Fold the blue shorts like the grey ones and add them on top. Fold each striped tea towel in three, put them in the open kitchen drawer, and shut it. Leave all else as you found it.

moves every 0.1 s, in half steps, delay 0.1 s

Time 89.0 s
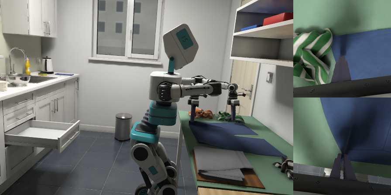C512 R597630678500600494499494400008e609553608 L687630705511599496504496400000e617561748

L499508498503500512540
L500508500506500513524
L502508499505500511500
L502504499502500506500
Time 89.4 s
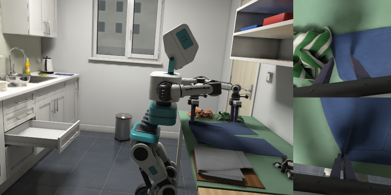C512 R597631678500600494499494400008e609553608 L687632705502600500504499400056e620562741

L500500500
hold
hold
L501506502
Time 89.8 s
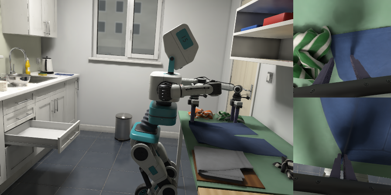C512 R597631678500600494499494400008e609553608 L687633705500600500504500400056e620562740

L501514502
L500518500
L499518498
L500518500
